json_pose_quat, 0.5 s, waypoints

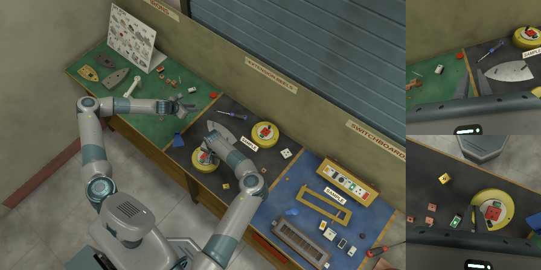R 582 160 63, 0 -1 -100, -27 96 -1, 8. L 718 442 132, 70 -9 -71, -12 -99 0, 24. Camera 105 -362 1657, 30 38 -88, 71 -70 -6
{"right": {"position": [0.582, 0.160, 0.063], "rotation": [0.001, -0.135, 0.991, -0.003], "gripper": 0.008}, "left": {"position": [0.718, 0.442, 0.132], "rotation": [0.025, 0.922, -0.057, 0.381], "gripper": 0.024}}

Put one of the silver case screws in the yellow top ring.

{"right": {"position": [0.582, 0.160, 0.053], "rotation": [-0.001, -0.135, 0.991, -0.002], "gripper": 0.000}}
